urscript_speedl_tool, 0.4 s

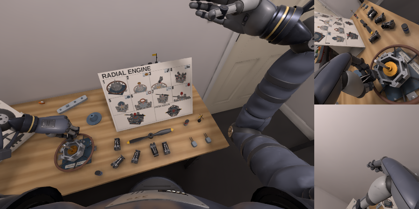R 98 95 331, -99 -5 -11, -11 -5 99, 96, tips 15 -12 123, 21 106 124, 4 106 125, -13 107 122, -28 104 102. L -385 545 222, -4 99 10, -97 -1 -26, 20, tips 15 -29 124, 24 -64 125, 7 -65 125, -10 -43 56, -22 -42 51. Base. Head 0 54. Camera 626, 0 81 58, 100 0 0

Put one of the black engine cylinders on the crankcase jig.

speedl(in_tool([0.000, 0.000, 0.000, 0.00, 0.00, 0.00]), a=5) # right
rq_move(0) # right
set_thumb([0.000, 0.000, 0.000]) # right
set_index([0.000, 0.000, 0.000]) # right
set_middle([0.000, 0.000, 0.000]) # right
set_ring([0.000, 0.000, 0.000]) # right
set_little([0.000, 0.000, 0.000]) # right
speedl(in_tool([0.003, 0.000, 0.023, 0.00, -0.05, 0.00]), a=5) # left
rq_move(243) # left
set_thumb([0.000, 0.008, 0.005]) # left
set_index([0.001, -0.007, 0.001]) # left
set_middle([0.000, -0.005, 0.002]) # left
set_ring([0.000, 0.000, 0.000]) # left
set_little([0.000, 0.000, 0.000]) # left
set_base([0.000, 0.000, 0.000])
set_head([0.00, 0.00])
